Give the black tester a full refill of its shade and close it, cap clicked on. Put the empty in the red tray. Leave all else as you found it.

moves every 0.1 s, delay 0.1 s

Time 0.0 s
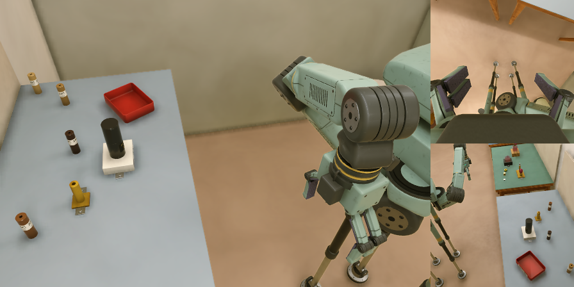C545 R553630332500600500456500590120e550613411

hold
B502498500
B506494500
B512487500
B518481500
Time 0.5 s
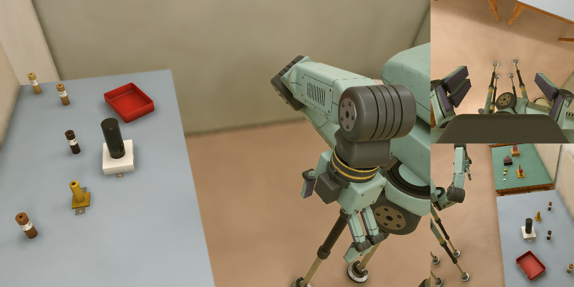C545 R550630333500600500456500590120e547613412

B524475500
B529470499
B533465499
B535462500
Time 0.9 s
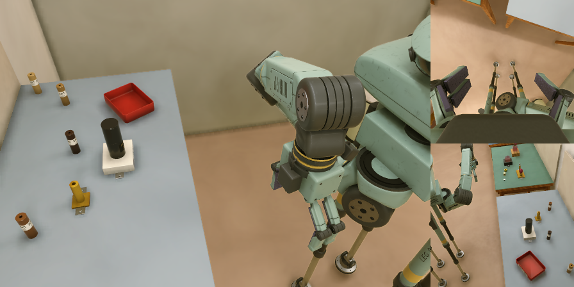C545 R534630339500600500456500590120e531613418

B537460500
B540458499
B540458499
B539459500
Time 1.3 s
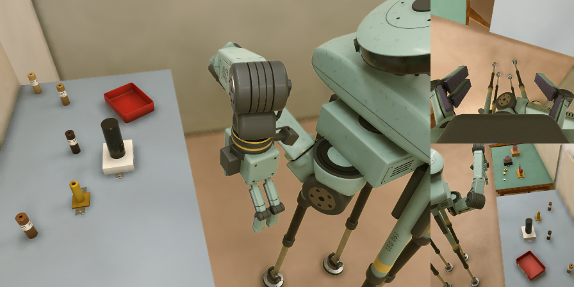C545 R511630348500600500456500590120e508613427

B537461500
B534464500
B531467499
B527472499
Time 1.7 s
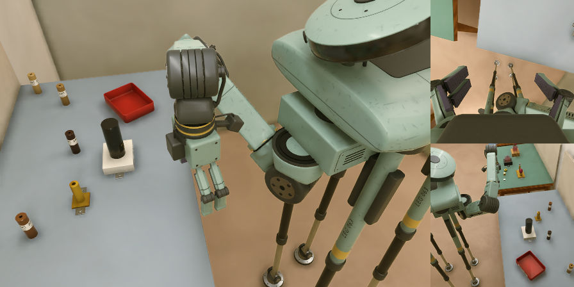C545 R491630356500600500456500590120e488613434

B522477500
B516483500
B510489500
hold
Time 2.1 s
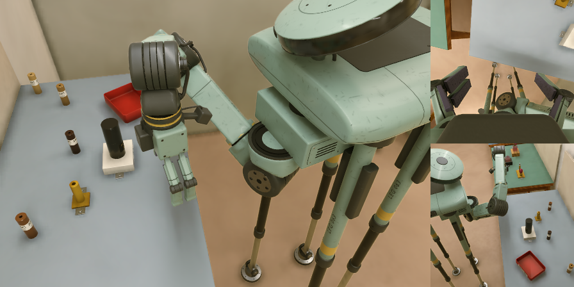C545 R481630360500600500456500590120e478613438

hold
hold
hold
hold
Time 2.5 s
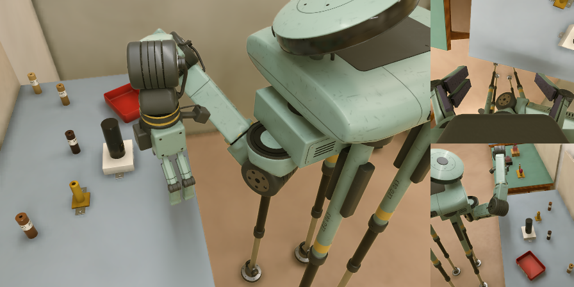C545 R481630360500600500456500590120e478613438

B500500499
B500500492
B500500480
B500500465
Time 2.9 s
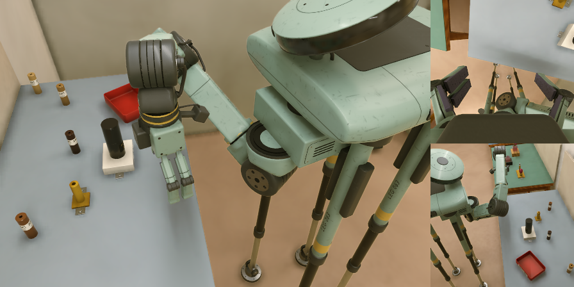C545 R479630362500600500459500591120e479613441

B500500451
B500500440
B500500432
B500500428
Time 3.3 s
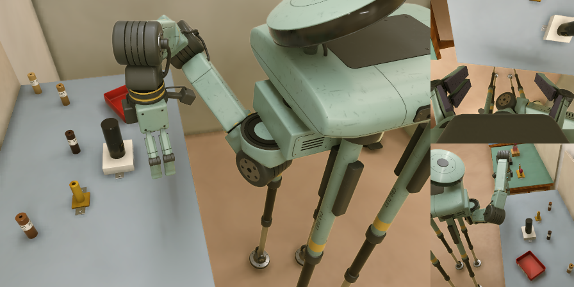C545 R471630381500600500474500597120e483613459

B500500429
B500500432
B500500436
B500500446
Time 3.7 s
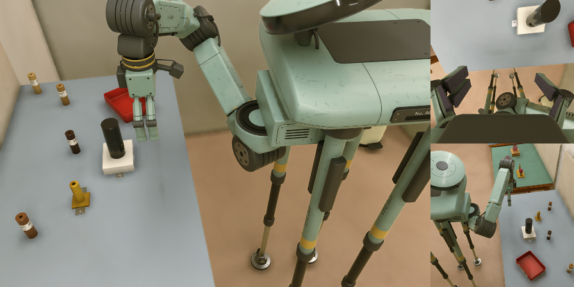C545 R465630406500600500495500600120e493613480

B500500458
B500500472
B500500486
hold
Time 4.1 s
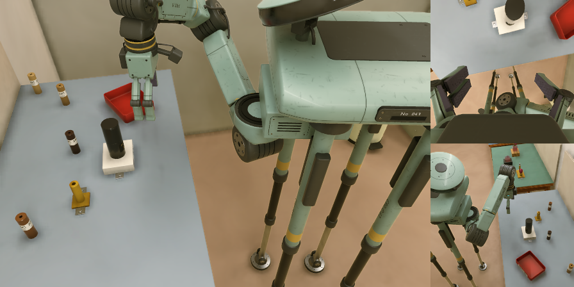C545 R464630418500600500504500600120e499613488

hold
hold
hold
R491502503500504500470
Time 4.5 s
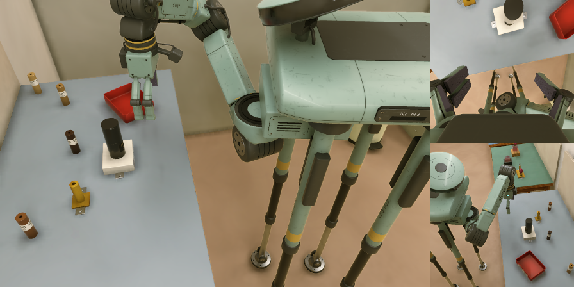C545 R464630417500600500504500600120e499613488

R481505506500508500500
R471510509500511500500
R465515510500514500500e497501500
R464521511500516500500e498502500
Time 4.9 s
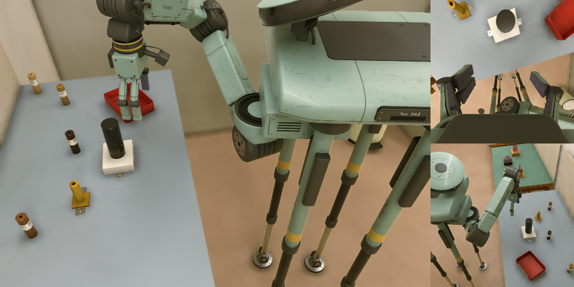C545 R453634421501600500519500598097e497614488

R468523510500516501500e498503501
R475521507500513501500e497505502
R484515505500509501500e492509503
R492508503500505501500e490512504
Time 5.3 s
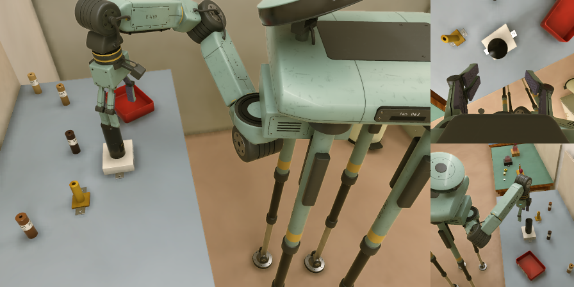C545 R443643424500600500537500593090e495616489

R496504501e491510503
Re495506501
hold
R500500500
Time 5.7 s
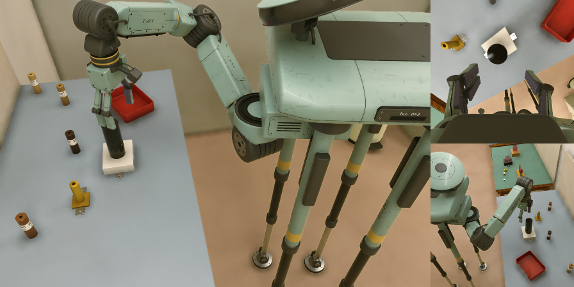C545 R442644424500600500539500592090e493619489

hold
hold
R493501501500507500473
R486502501500514500500
R485503501500517500500
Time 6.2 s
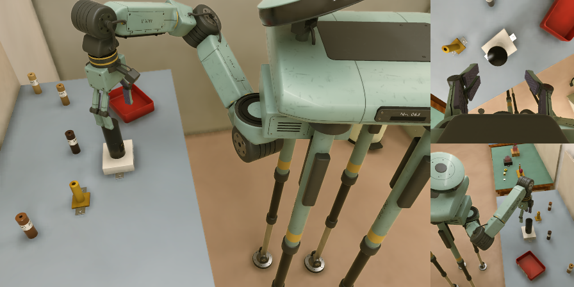C545 R439644425500600500548500588085e492618488

R487505501500517500500e495500497
R490509500500518500500e491507500
R492514500500517500488e494508502
R496521500500510500500e499508505
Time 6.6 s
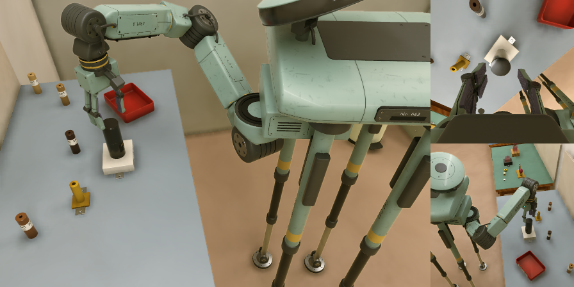C545 R434648425501600500568500573060e490619488

R499526500
R500526500
R500523500500500500476
R500514500
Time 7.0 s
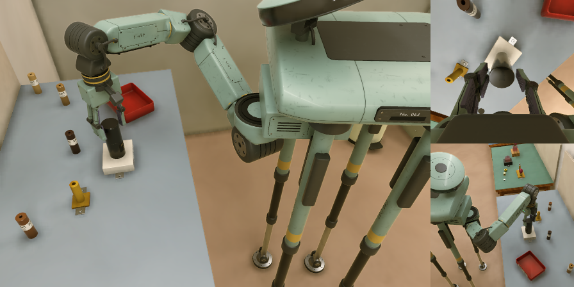C545 R434658425500600500571499571053e490623490

R501506500
hold
hold
R501495500500500500500
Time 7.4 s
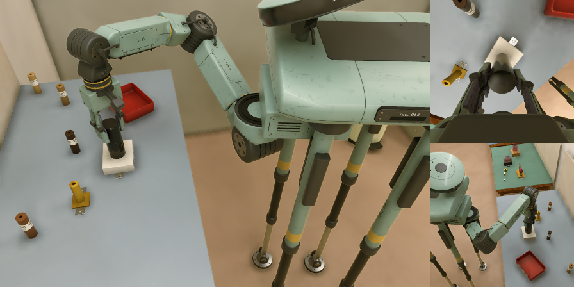C545 R434660425500600500570500571044e490624491

R501490500
R501484500
R500484500500501500500
R500483500500506500500
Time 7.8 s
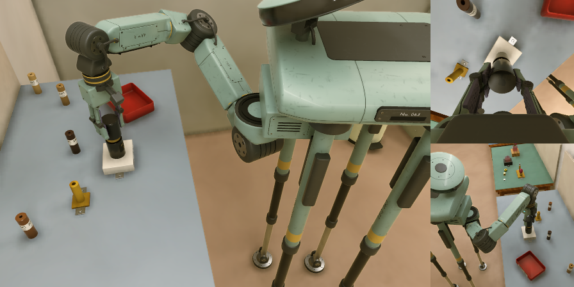C545 R434655425500600500571500571044e490622490

R500480500500512500500
R500480500500514500500e501491494
R500483500500513500500e496498496
R500490500500508500500e495501498
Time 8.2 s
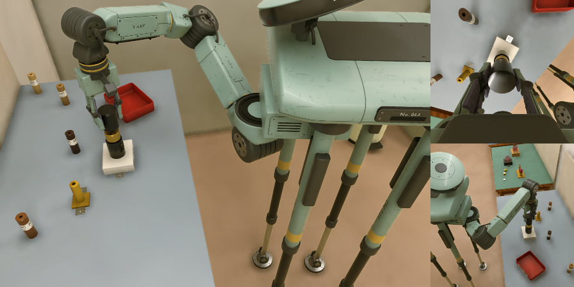C545 R434647425500600500582500557044e490619487

hold
R500499500
hold
hold
R507498505500507500500
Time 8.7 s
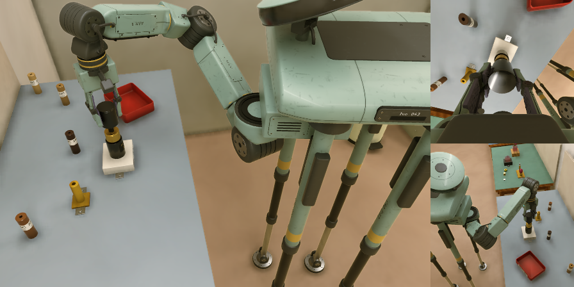C545 R434646425500600500584500554044e490619487

R516498511500515500500
R523500515500519500500
R525503517500519500500
R525506517500520499500e523508517
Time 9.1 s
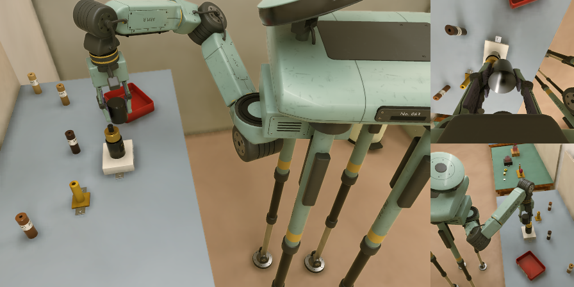C545 R442646430499600500595501533044e500617492

R524508516500520499500e518514517
R521512515500520499500e516515516
R518514512500519499500e517512513
R514518509500519500500e515511512
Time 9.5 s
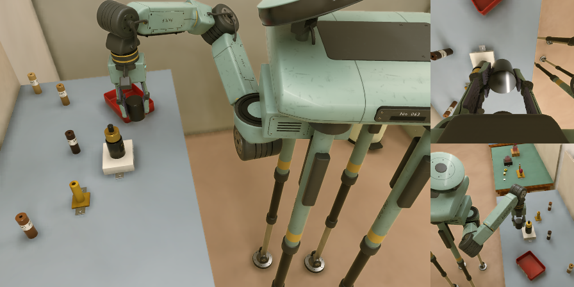C545 R451650436500600500600500507044e506622497

R511521508500519500500e516509510
R509523507500520500500e514509509
R507525505500520500500e512510508
R506526504500519499500e508511507
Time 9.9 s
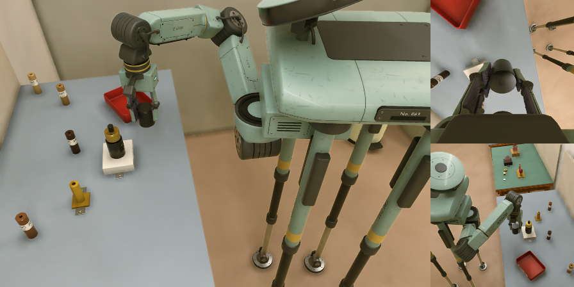C545 R456660439500600500597500475044e514627503

R505527503500519499500e507511507
R503529502500520500500
R502530501500519501500
R502528501500518501500
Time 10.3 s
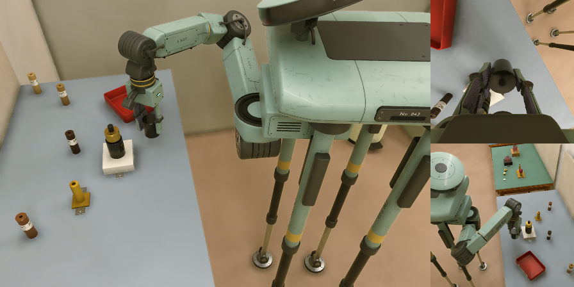C545 R457673440500600500586500449044e517630505

R501525501499516500500
R500519500
R500513500500503500500
R500506500
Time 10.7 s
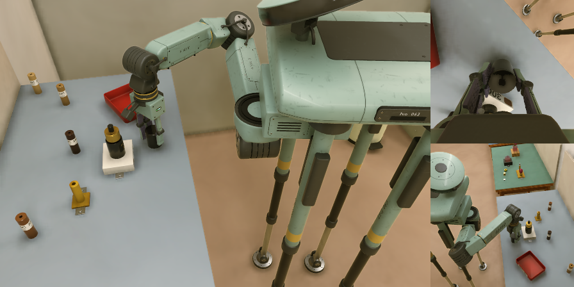C545 R458681440500600500577500437044e519631506

R500502500
hold
hold
R500501500500500500517
hold
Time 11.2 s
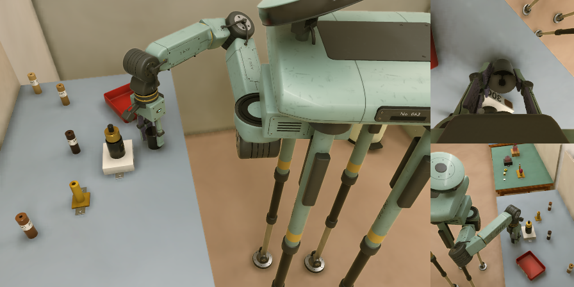C545 R458681440500600500577500436046e519631506

hold
hold
hold
hold
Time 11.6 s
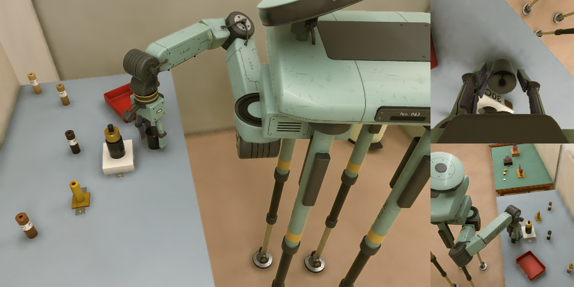C545 R458682440500600500577500436061e519631506

R500495500
R500486500
R500477500
R500472500
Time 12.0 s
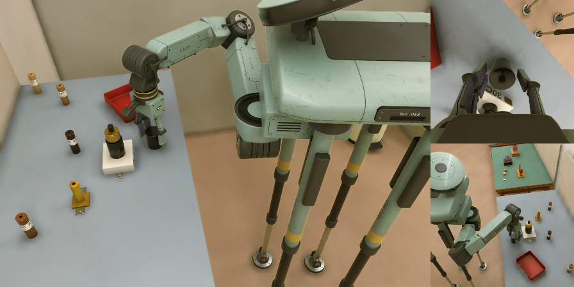C545 R458678440500600500577500436061e519630505

R499470500500504500500e493498498
R499470499500511500500e489501498
R498473498500516500500e488499497
R496474497500517500500e487497496
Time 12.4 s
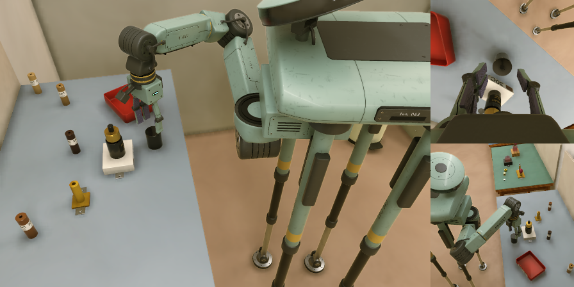C545 R457664440500600500568500426061e516628504

R494476497500518500500e489491493
R492479496500518499500e490488491
R490480493500518499500e487489491
R488483492500518500500e482494492
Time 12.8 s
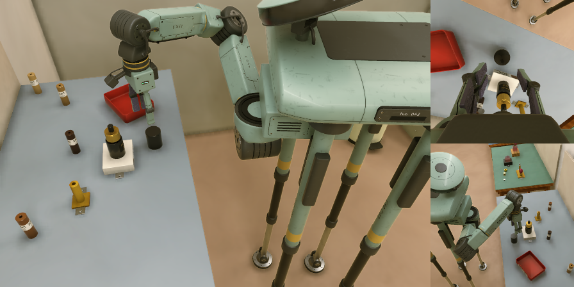C545 R454654438500600500546499411061e511624501

R485486490500518500500e482492490
R483490489501518500500e483490488
R480493487501517500500e478494488
R477495485500517501500e478494487
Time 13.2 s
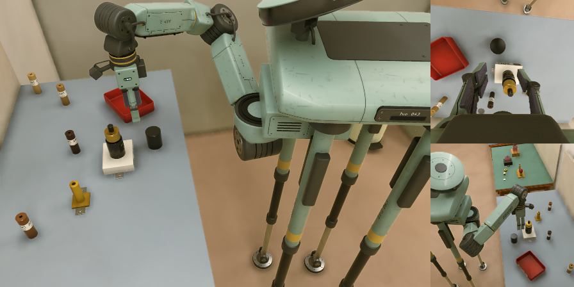C545 R447649433501600500521500402061e502621496

R476498485500518501500e483490485
R477499485500519500500e483490484
R479502486500518500500e480498488
R481506488500517501500e482502491
